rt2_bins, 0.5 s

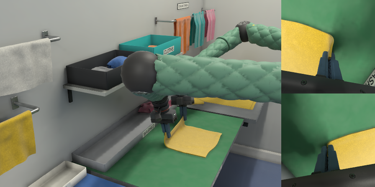R 675 -157 43, -18 18 -97, -98 1 19, 3. L 676 52 45, -19 -9 -98, 98 0 -19, 3. Base. Camera 206 1148 684, 46 -82 -34, -88 -48 -1

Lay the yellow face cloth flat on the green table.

0 98 128 141 125 66 129 247 100 128 141 128 65 128 247 128 128 128
